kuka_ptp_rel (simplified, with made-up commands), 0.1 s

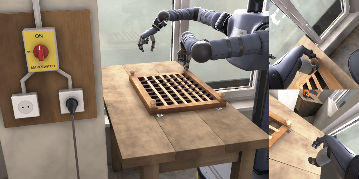R joints 121 85 -117 117 70 -63 42, 495 -400 137, 0 0 -100, 100 -9 0, 40, tips 15 19 125, 24 74 125, 6 74 125, -10 41 66, -21 39 59. L joints 82 -5 -92 98 83 -53 -1, 299 -227 57, 0 1 -100, 25 97 1, 13, tips 16 -33 124, 24 -61 126, 6 -61 125, -10 -43 56, -22 -42 51. Torso joints 601. Base. Camera 932 1355 587, -18 -91 -37, -98 20 -2

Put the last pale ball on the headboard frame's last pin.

L: PTP_REL {A1 -0.12, A2 0.03, A3 -0.14, A4 0.03, A5 -0.15, A6 0.10, A7 0.03}
L: GRIP(0.5)
